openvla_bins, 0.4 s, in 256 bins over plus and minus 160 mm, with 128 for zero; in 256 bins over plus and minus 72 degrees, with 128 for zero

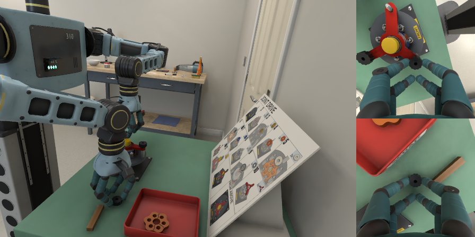R -170 200 537, -8 93 35, -74 17 -65, 20, tips 19 -18 131, 19 18 131, -19 7 127, -19 -7 127. L -175 45 725, -9 94 34, -81 -27 52, 20, tips 19 18 131, 19 -18 131, -19 -8 127, -19 8 127. Base. Camera 403, 9 -94 -34

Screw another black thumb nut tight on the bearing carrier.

128 128 128 128 128 128 13 128 128 128 128 128 128 128 128 128 128 128 128 131 128 126 126 150 136 12 128 127 127 128 130 127 128 130 127 128 126 127 128 128 128
